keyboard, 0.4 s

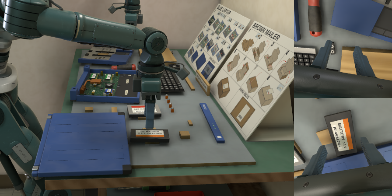R 20 428 928, 0 100 0, 4 0 -100, 68. L -53 383 1605, 0 100 0, 4 0 100, 44. Base. Camera 506, 1 37 93, 100 -3 0

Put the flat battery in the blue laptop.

R> d2 f6 s1 e1
